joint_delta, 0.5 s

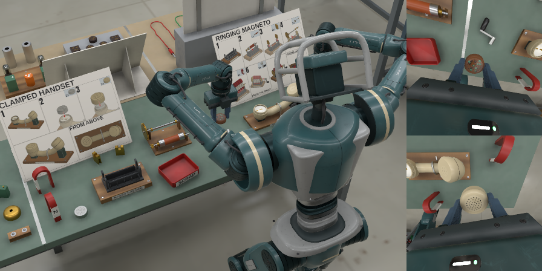R joints 113 64 -110 107 -80 89 -152, 431 -315 175, -1 0 -100, 23 -97 0, 58. L joints 120 28 -122 107 -68 67 -113, 427 104 152, 1 -1 -100, -1 -100 1, 42. Torso joints 410. Base. Camera -847 760 1459, 65 -30 -70, -43 -90 -1

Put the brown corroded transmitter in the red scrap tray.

R500500500500499500500490 L532802474633405595386490 B500500500
